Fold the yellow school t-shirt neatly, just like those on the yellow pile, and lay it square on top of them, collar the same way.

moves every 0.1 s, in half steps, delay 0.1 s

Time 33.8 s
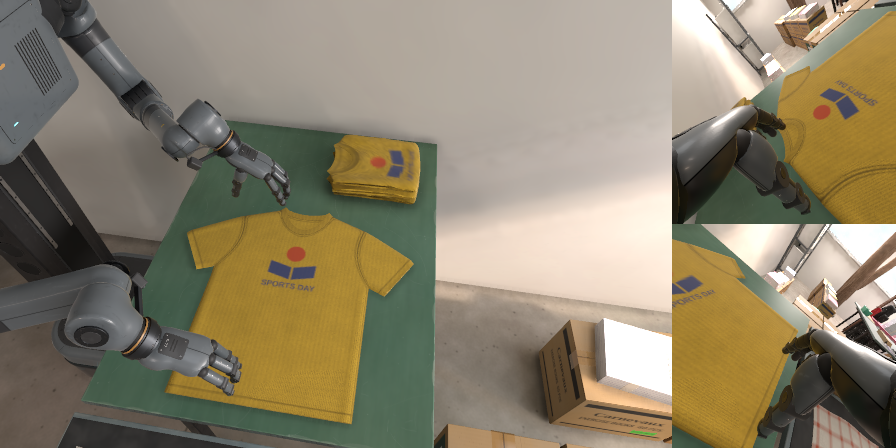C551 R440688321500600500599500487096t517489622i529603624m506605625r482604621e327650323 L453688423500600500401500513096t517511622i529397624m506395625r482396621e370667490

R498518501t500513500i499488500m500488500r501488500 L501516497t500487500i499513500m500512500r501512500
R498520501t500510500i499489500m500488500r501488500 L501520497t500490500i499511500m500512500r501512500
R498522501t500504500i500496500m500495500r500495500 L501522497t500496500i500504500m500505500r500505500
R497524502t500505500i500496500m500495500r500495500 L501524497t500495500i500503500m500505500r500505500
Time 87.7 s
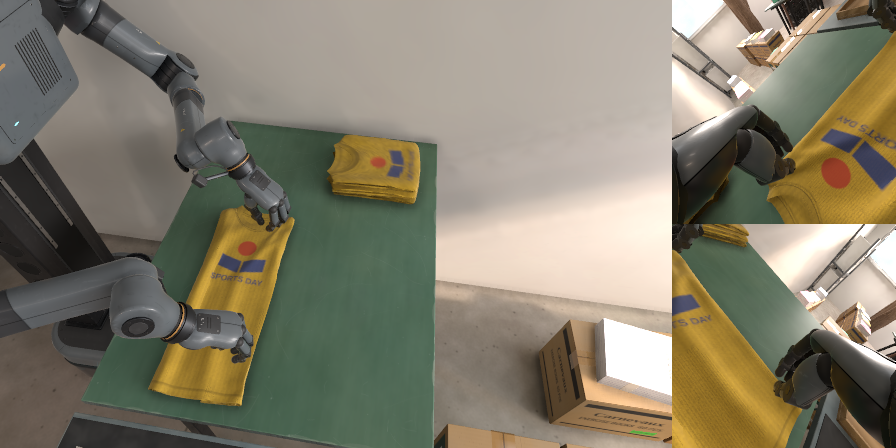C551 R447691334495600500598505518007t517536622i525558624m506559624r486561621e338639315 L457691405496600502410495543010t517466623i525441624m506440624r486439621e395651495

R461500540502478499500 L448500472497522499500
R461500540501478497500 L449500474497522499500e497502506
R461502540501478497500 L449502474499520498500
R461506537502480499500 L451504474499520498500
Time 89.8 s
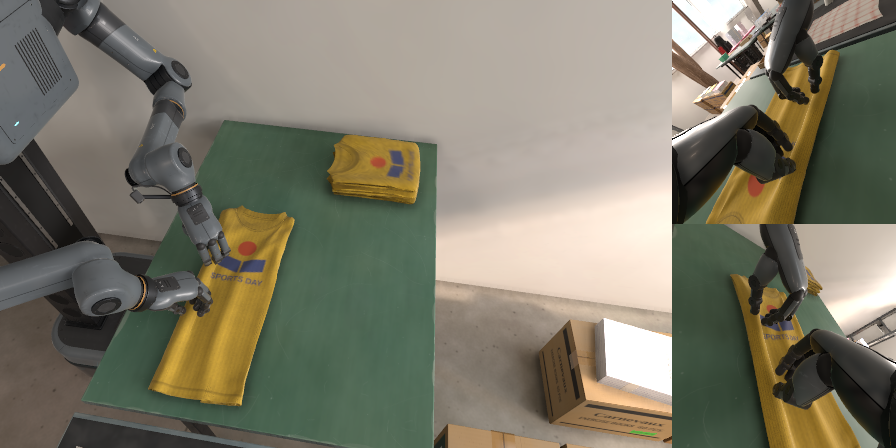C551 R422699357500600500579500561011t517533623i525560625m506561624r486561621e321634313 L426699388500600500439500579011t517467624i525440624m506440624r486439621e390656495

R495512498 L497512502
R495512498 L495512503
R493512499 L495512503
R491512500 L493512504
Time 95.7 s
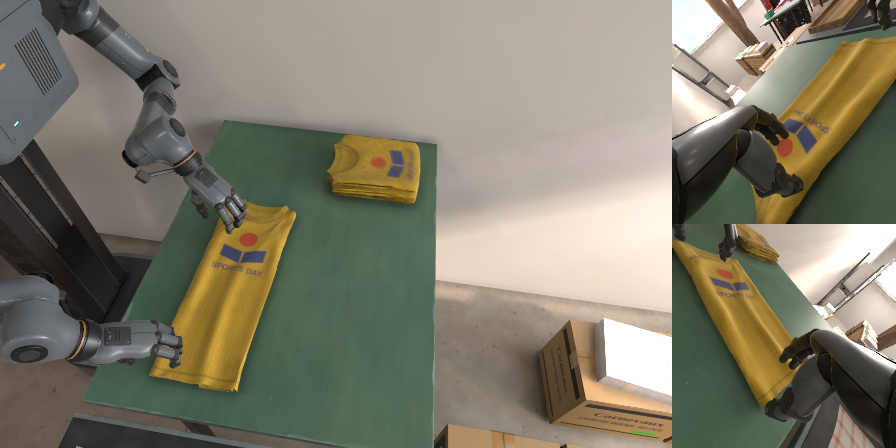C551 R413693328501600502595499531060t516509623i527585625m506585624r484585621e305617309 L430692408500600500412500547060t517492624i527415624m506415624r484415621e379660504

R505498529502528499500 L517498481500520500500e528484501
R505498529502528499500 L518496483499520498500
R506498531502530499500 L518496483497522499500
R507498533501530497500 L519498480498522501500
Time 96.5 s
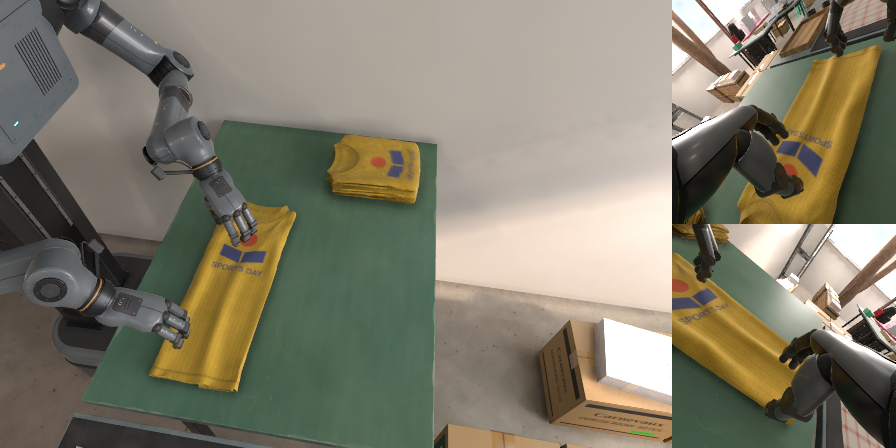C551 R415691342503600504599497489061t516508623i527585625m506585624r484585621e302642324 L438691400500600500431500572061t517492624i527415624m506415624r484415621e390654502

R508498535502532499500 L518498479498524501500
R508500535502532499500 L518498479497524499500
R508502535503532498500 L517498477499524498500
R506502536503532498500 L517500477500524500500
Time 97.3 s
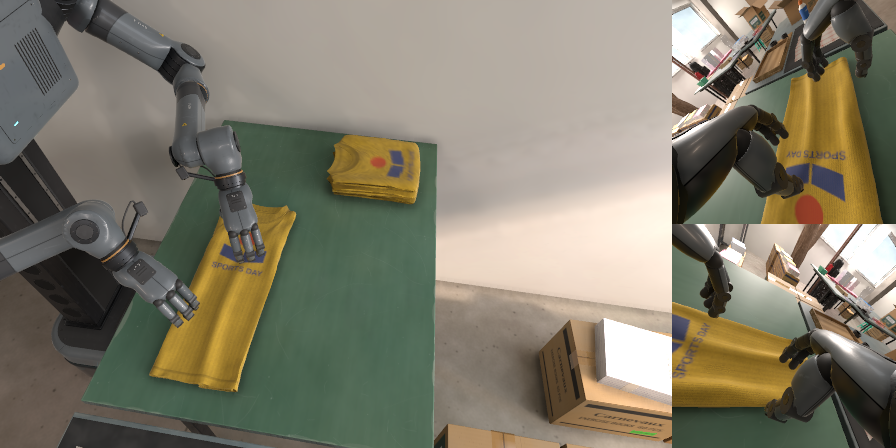C551 R419692357507600505580497441061t516508623i527585625m506585624r484585621e310661342 L447692390500600501463500593061t517492624i527415624m506415624r484415621e402645495

R507506533503530501500 L515504478498522501500
R506506531503530501500 L515504478499522498500
R507506533502530499500 L514506476500522500500
R506506531502528499500 L513508479500522500500
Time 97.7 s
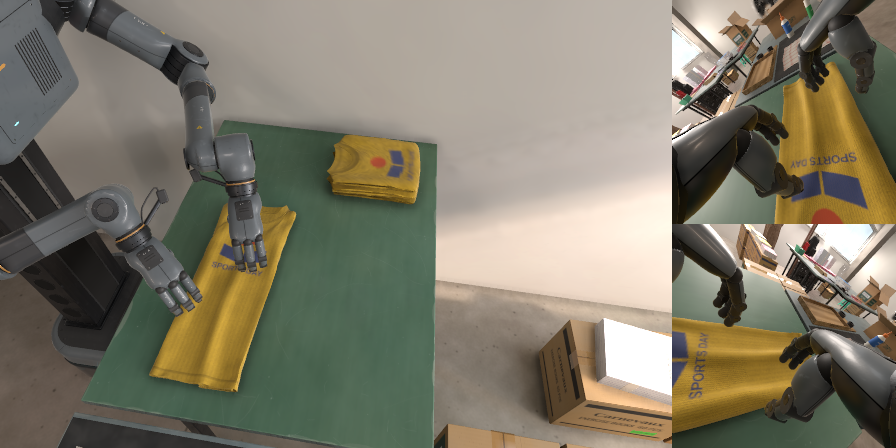C551 R420693364509600504565498424061t516508623i527585625m506585624r484585621e317667352 L450693386500600500479500598061t517492624i527415624m506415624r484415621e406641489

R506506531502528499500 L513506479500520500500
R505508529502526499500 L512508480500520500500
R506508527502524499500 L512508480500520500500
R506508527503524501500e526506531 L513506482499518498500
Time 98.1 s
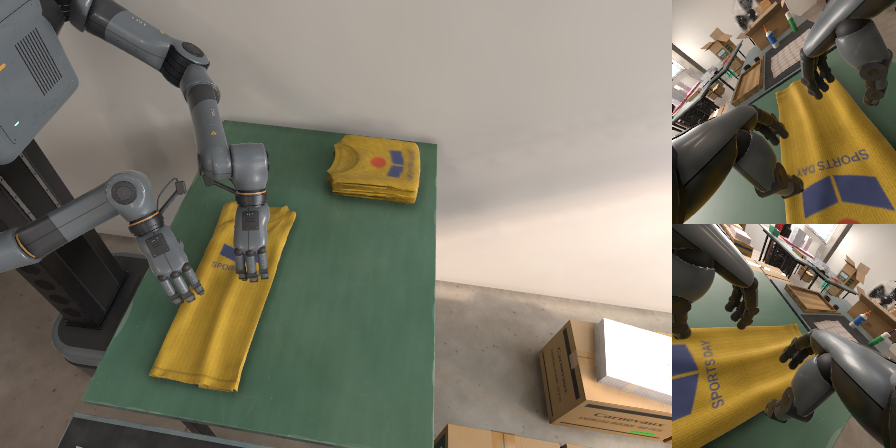C551 R422694371511599503547498412061t516508623i527585625m506585624r484585621e323670362 L453694381500600500494499600061t517492624i527415624m506415624r484415621e408637481

R506508524503524501500 L511506483500516500500
R505508522502522499500 L509508484500516500500
R504506523502520499500 L509506484500514500500
R503506521500518500500 L508506486497514499500
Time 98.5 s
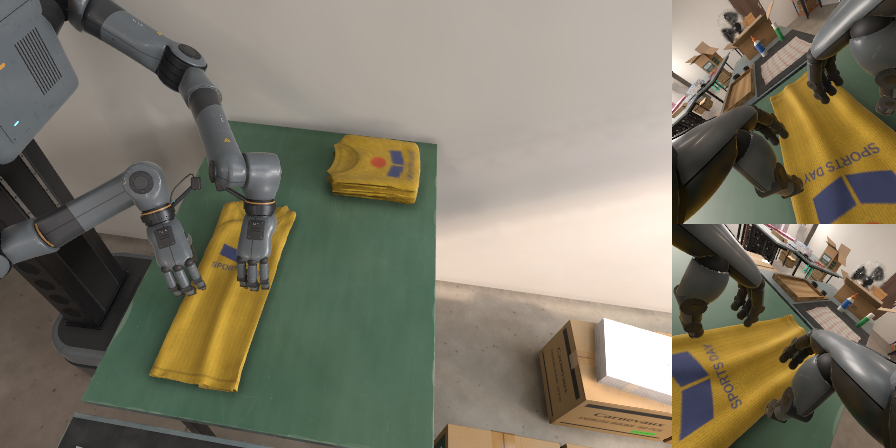C551 R423696376511599503531499405061t516508623i527585625m506585624r484585621e328671369 L456696377500600501507499600061t517492624i527415624m506415624r484415621e409634472

R503506519500516500500 L507506487497512499500
R504504516502514499500 L506506490500510500500
L505502493
R499502503500504500500 L501500497500502500500
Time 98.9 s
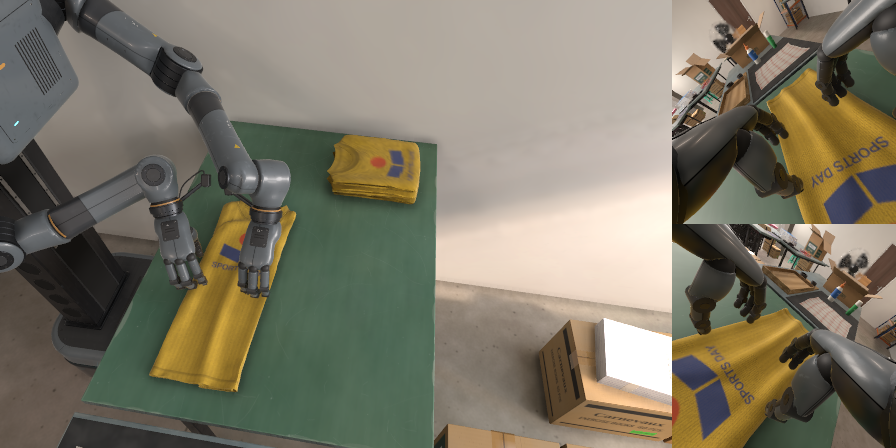C551 R424697380512599502519500402061t516508623i527585625m506585624r484585621e331671375 L457697375500600500516500599061t517492624i527415624m506415624r484415621e409631465

hold
hold
L500500500
Le495508496
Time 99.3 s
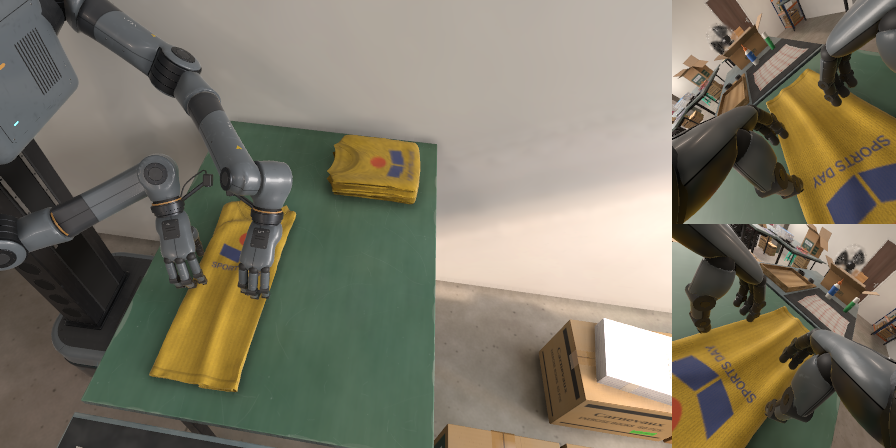C551 R423697381512599502517500401061t516508623i527585625m506585624r484585621e331671375 L458697374500600500517500598061t517492624i527415624m506415624r484415621e409631464

L502498499e485518490
Le479524487
R500498500 Le478524485
L501502502e481520486
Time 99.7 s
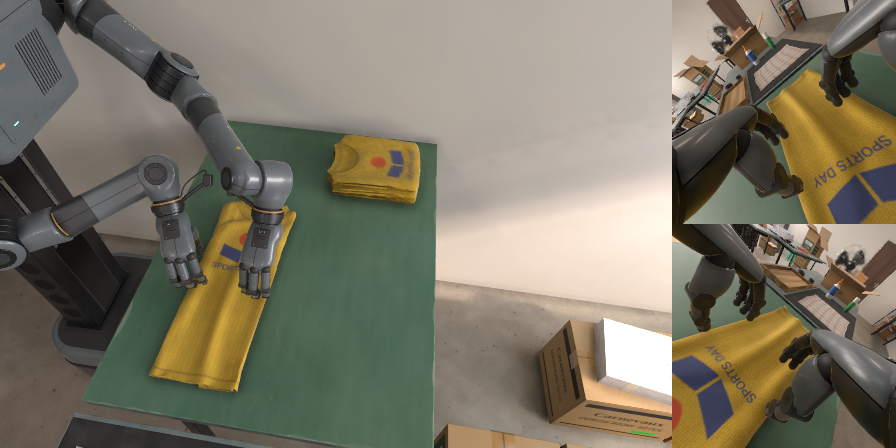C551 R423697380512599502517500401061t516508623i527585625m506585624r484585621e331672375 L458697374500600500517500598061t517492624i527415624m506415624r484415621e406634462

Le488510491
R500500500
hold
hold
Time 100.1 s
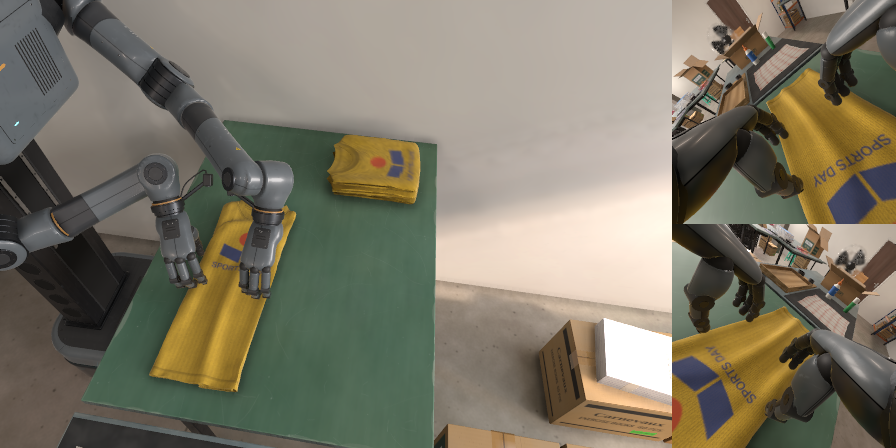C551 R424697380512599502517500401061t516508623i527585625m506585624r484585621e331672375 L458698374500600500518500598061t517492624i527415624m506415624r484415621e404636460

R500502500 L500502500
R502506499 L502504499
R502512499 L503510501e505492502
R502514499 L503514501e507490501
R502516499 L504516503e505490497
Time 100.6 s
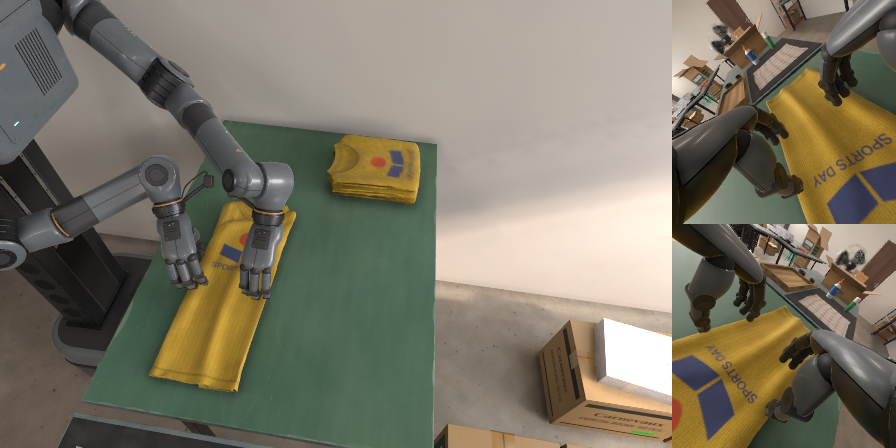C551 R424698380512599502517500401061t516508623i527585625m506585624r484585621e331672375 L458699374500600500518500598061t517492624i527415624m506415624r484415621e404635460

R502518499 L504516500e502490492
R502516499 L504518503e501490490
R504514500 L504516500e501490490
R503512501 L503512501e502490492
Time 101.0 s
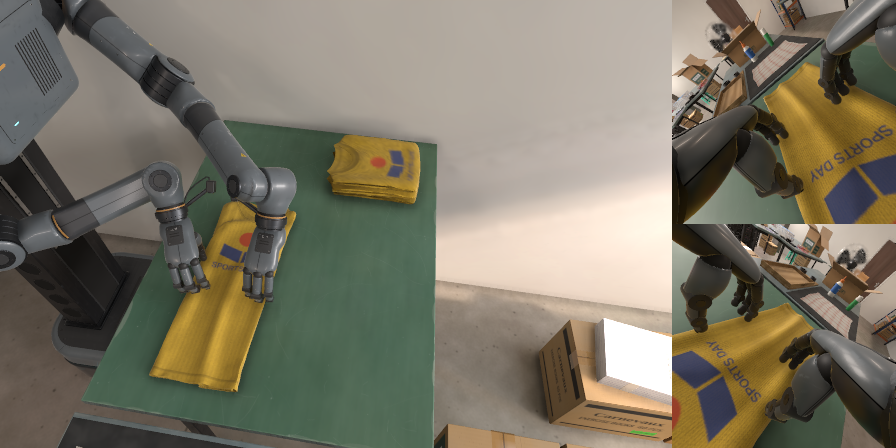C551 R424702380512599502517500401061t516508623i527585625m506585624r484585621e331672375 L459702375500600500517500598061t517492624i527415624m506415624r484415621e405633458

R500508500 L503508501e503492496
R500504500
hold
hold
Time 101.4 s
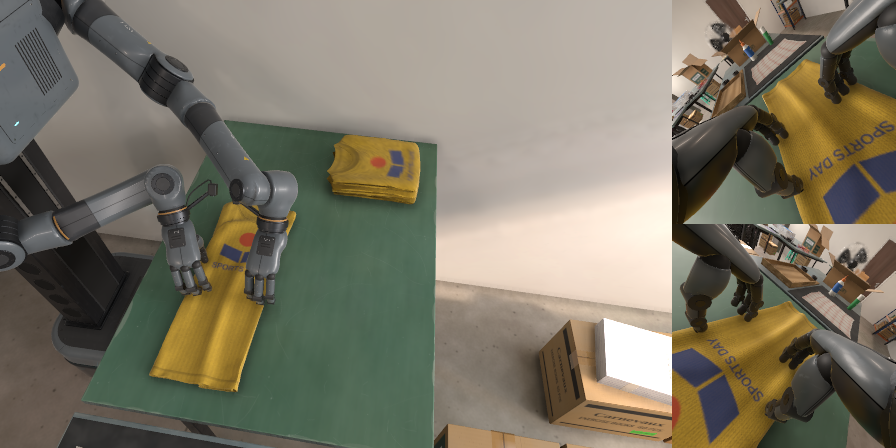C551 R425704380512599502517500401061t516508623i527585625m506585624r484585621e331672375 L459704375500600500517500598061t517492624i527415624m506415624r484415621e405632457

hold
R500502500 L500502500
R500504500 L498506501
R500506500 L497508499e503494496
R500508500 L499508498e504490495
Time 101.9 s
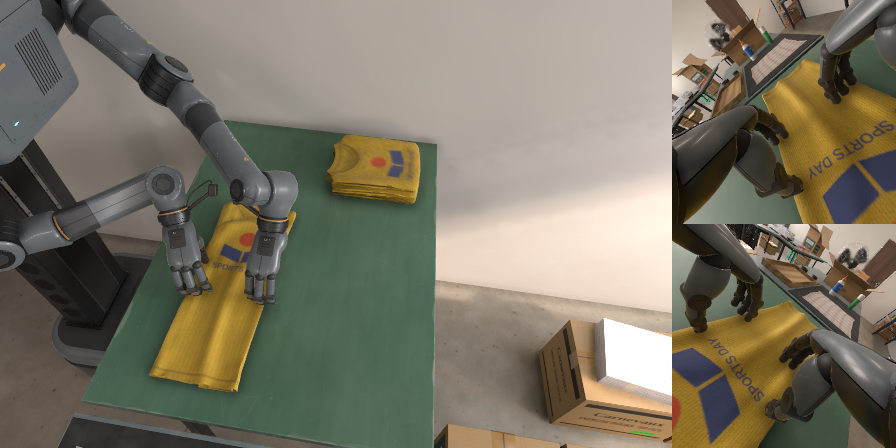C551 R425704380512599502517500401061t516508623i527585625m506585624r484585621e331672375 L460704375500600500517500598061t517492624i527415624m506415624r484415621e405632457

R500508500 L502506499e503490494
R500506500 L500506500e502494495
R500504500m500500501
hold
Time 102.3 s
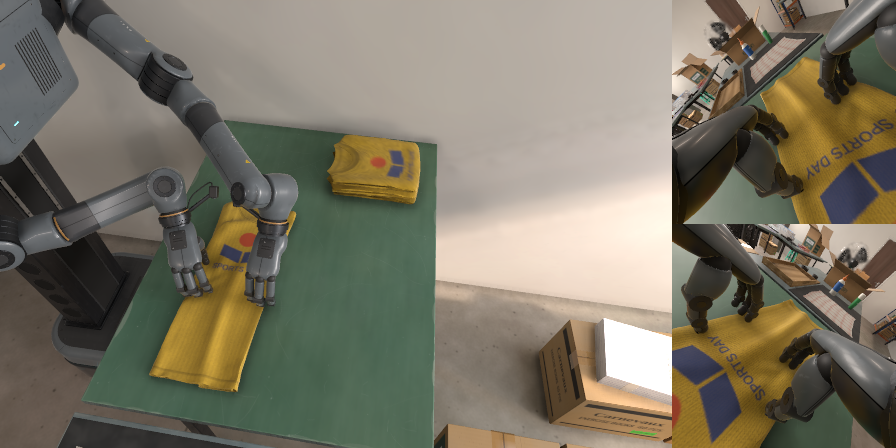C551 R425706380512599502517500401061t516508623i527585625m506585624r484585621e331672375 L460706375500600500517500598061t517492624i527415624m506415624r484415621e406630456

Rt501500500r500501499
Rm500501500
L500502500
R500504500r500501500 L500504500
R500506500 L500504500
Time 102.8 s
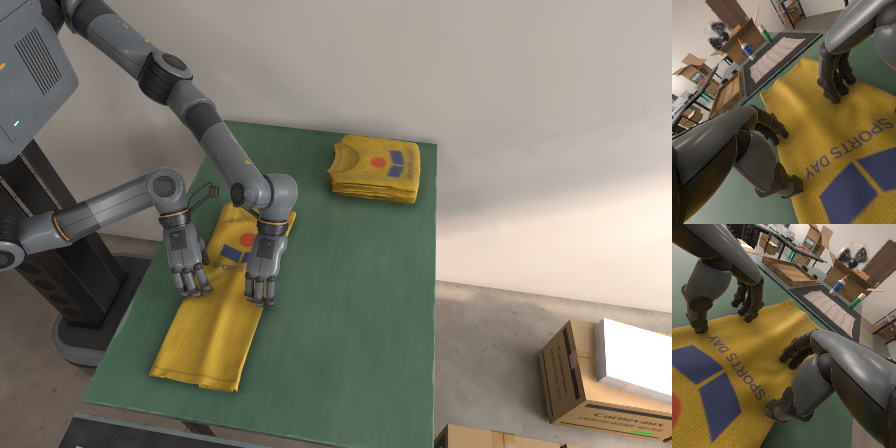C551 R425706380512599502517500401061t517508623i527585625m506585624r484586620e331671375 L459706375500600500517500598061t517492624i527415624m506415624r484415621e406630456

hold
Rt500500501 L499502498
Rm500501501r500500501
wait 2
Ri500497500m500498501r500498500 Lt500497500i500503500m500503500r500502500
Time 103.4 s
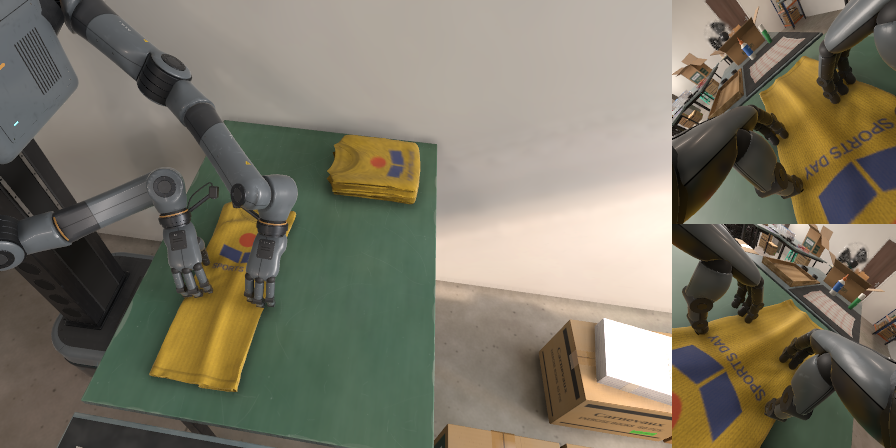C551 R425706380512599502517499401060t517508624i527585625m506585625r484586621e331671375 L459707375500600500517500598061t517492624i527415624m506415624r484415621e405630455

Rt500502499i500495500m500495500r500495500 Lt500495500i499505500m500505500r500505500
Rm500495500 Li499505500
Ri500495500m500495500r500495500 Lt500495500i500505500m500505500r500505500
Rt500505500i500495500m500495500r500495500 Lt500496500i500505500m500505500r500505500
Rt500505500i500495500m500495500r500495500 Lt500496500i500505500m500505500r500505500
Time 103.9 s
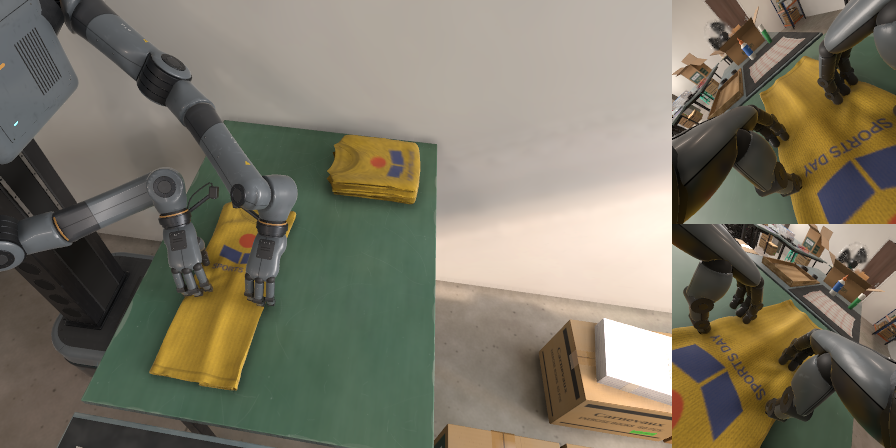C551 R425706380512599501517499401055t517509623i527580625m506582625r484581621e331671375 L459707375500600500517500598053t517489624i527420625m506420624r484420621e405630455

Rt500505500i500495500m500495500r500495500 Lt500496500i500505500m500505500r500505500
Rt500505500i500495500m500495500r500495500 Lt500496500i500505500m500505500r500506500
Rt500505500i500495500m500495500r500494500 Lt500495500i500505500m500505500r501506500
Rt500505500i499495500m500495500r500494500 Lt500495500i500505500m500505500r501506500
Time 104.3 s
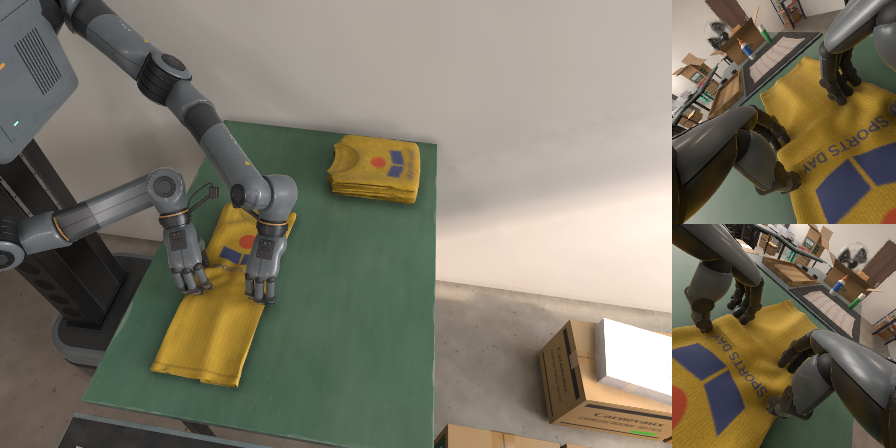C551 R425706380512599501517499401045t517514623i526574625m506577624r485576621e331671375 L459707375500600500517500598043t517485624i526425625m506426624r485426621e405630455

Rt500505500i499495500m500495500r501494500 Lt500495500i500505500m500505500r501506500
Rt500505500i499494500m500495500r501494500 Lt500495500i500505500m500505500r501506500
Rt500505500i499494500m500496500r501494500 Lt500495500i500505500m500505500r501506500
Rt500505500i499494500m500496500r501494500 Lt500494500i500505500m500505500r501506500
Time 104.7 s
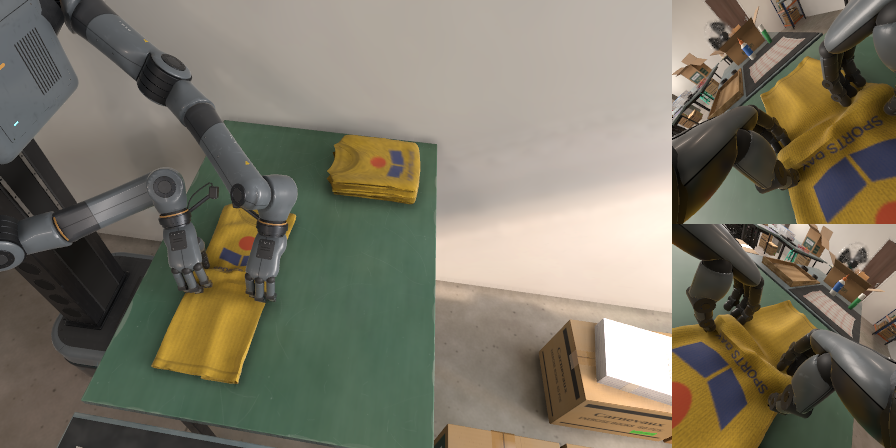C551 R425706380512599502517499401035t517518624i525568625m506571624r485569621e331671375 L459707375500600500517500598033t517481624i526431625m506432624r486433621e405630455

Rt500505500i499494500m500496501r501494500 Lt500494500i500505500m500505500r501506500
Rt500505500i499494500m500496501r501494500 Lt500494500i500505500m500505500r501506500
Rt500506500i499494500m500496501r501494499 Lt500494500i500505500m500505500r501506499
Rt500506500i499493500m500495500r501494499 Lt500493500i499505500m500505500r501506499
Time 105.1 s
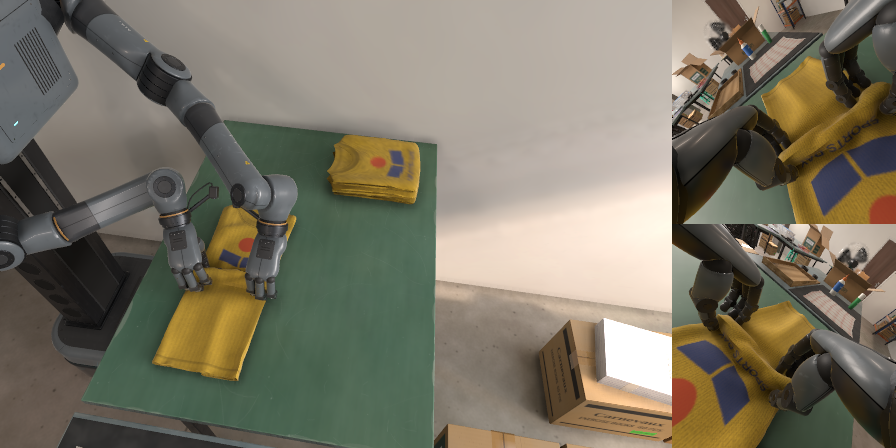C551 R425706380512599502517500401026t517522624i525562625m506567624r486563622e331671375 L459707375500600500517500598024t517476624i525436625m506437625r486440621e405630455

Rt500506500i499493500m500495500r501494500 Lt500493500i499506500m500505500r501506500
Rt500506500i499492499m500495500r500495500 Lt500492500i499506500m500505500
Rt500507499i499492498m500495500r500495500 Lt500492499i499507499m500506499r500505500
Rt500507499m500495500r501494500 Lt500492499i499507499m500506499r500505500
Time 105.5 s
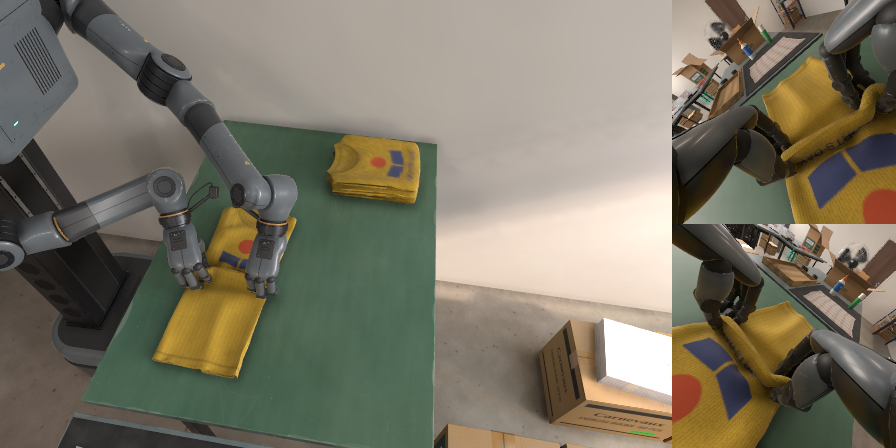C551 R425706380512599502517500401013t517528624i524554626m506561625r487556621e331671375 L459707375500600500517500598011t516470624i524442625m506443625r487448621e405630455

Rt500508499m500495500r501494500 Lt500492499i499507499m500506499
Rt500503500m500495500r501494499 Lt500497499i499507499m500505500
Ri500498500m500495500 Li500505499m500506500
Rm500494499 Lt501488497i499507498m500503499
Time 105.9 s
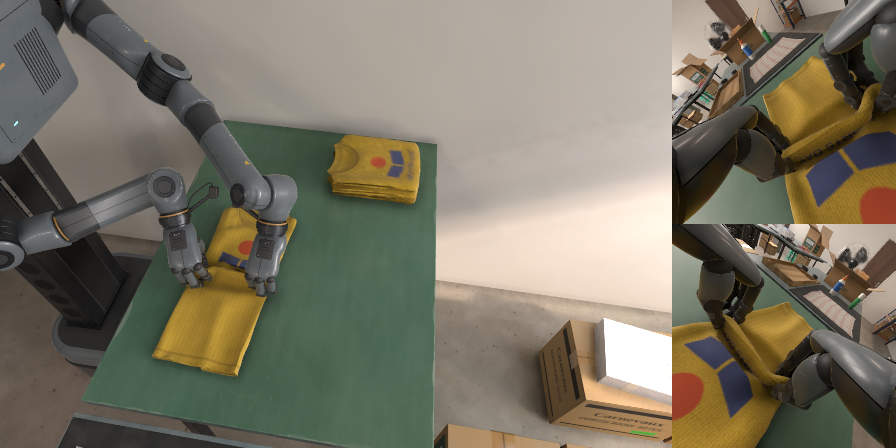C551 R425706380513599502517500401008t517529624i524552625m506556625r487550622e331671375 L459707375500600500517500598005t516468625i524446626m506447625r487452621e405630455

Rm500494499r500499500 Lt503471490i499515494m500507496
Rt501516496i499492497m500497498 Lt506458480i498523488m500510492
Rt503531489i499484493m500493496 Lt507454475i498526486m500513492
Rt505544479i498476488m500489493 Li498526486
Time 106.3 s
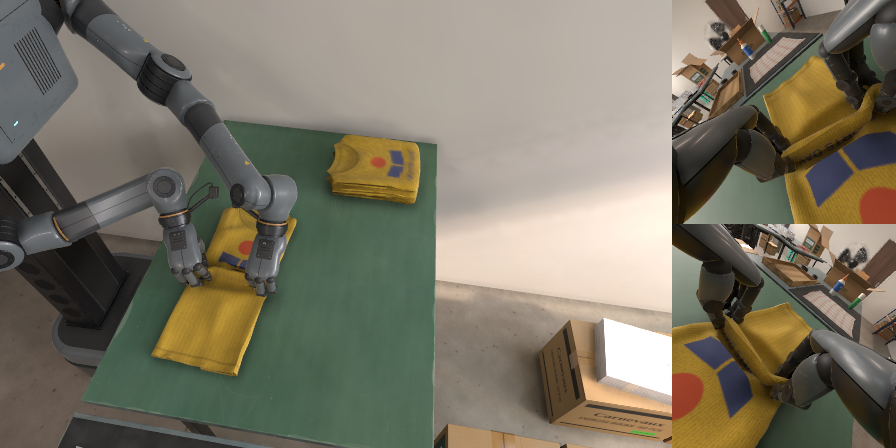C551 R425706380513599502517500401006t517529625i524550625m506553625r487548621e331671375 L459707375500600500517500598003t516466624i524447625m506447625r487453621e405630455

Rt506546477i498475487m500487494
hold
Rt506545476i498475486m500487493
Rt506545476i498474486m500486493
Rt506545476
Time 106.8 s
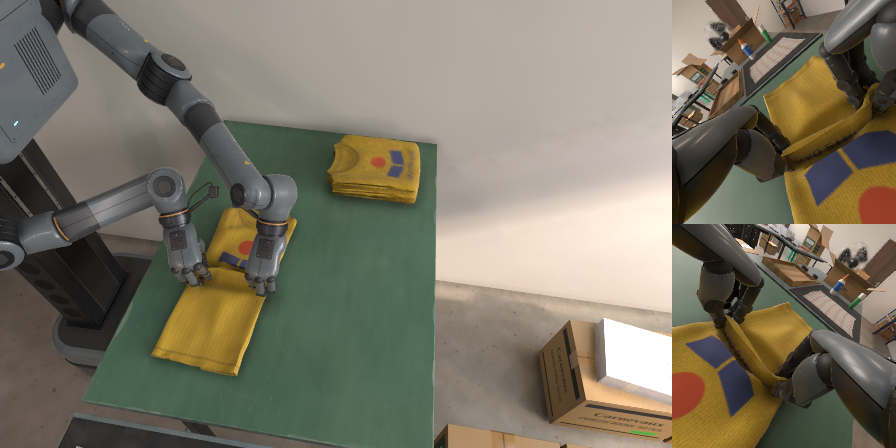C551 R425706380513599502517500401003t517532624i524550625m506553625r487549621e331671375 L459707375500600500517500598002t516465624i524447625m506447625r487453621e405630455

hold
hold
Re505500477
R500506500e519496444
Re530490422
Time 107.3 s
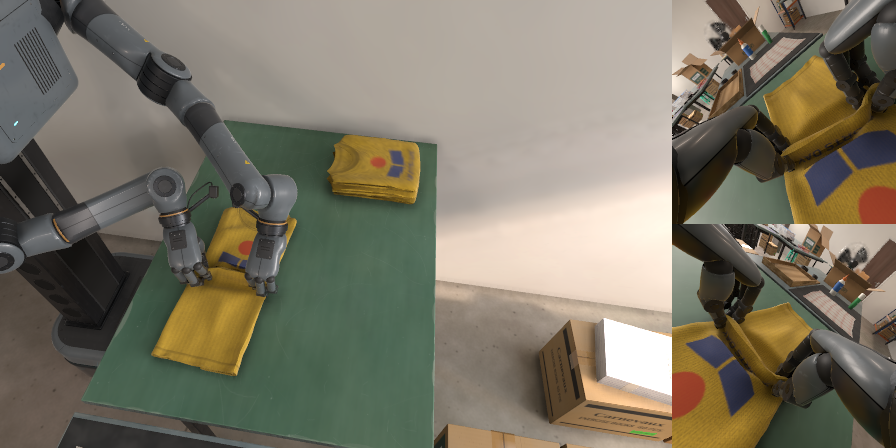C551 R425706380513599502517500401003t517533624i524551625m506553625r487549621e331671373 L459707375500600500517500598002t516465624i524447625m506447625r487453621e405630455

Re537484418
R500506500e541480420
Re542474424
Re544468427
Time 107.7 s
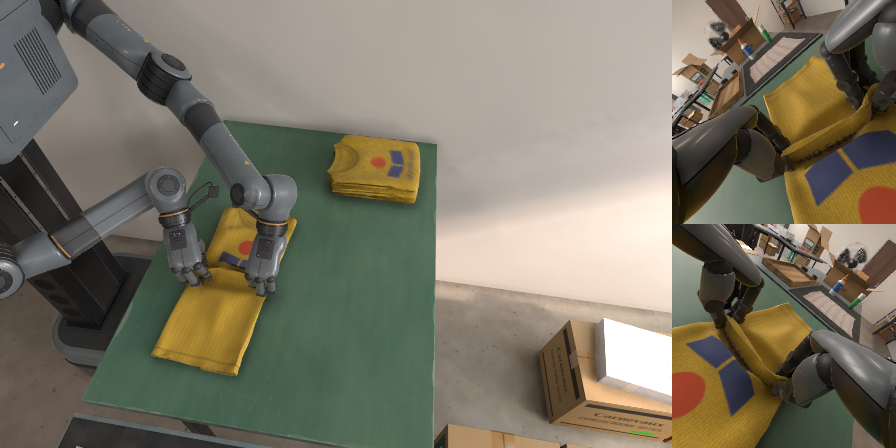C551 R425706380513599501517499401003t517533624i524551625m506553625r487549621e339668357 L459707375500600500517500598002t516465624i524447625m506447625r487453621e405630455

R503504501503498501500e549462432
Re550458438
Re551454444
Re554450449
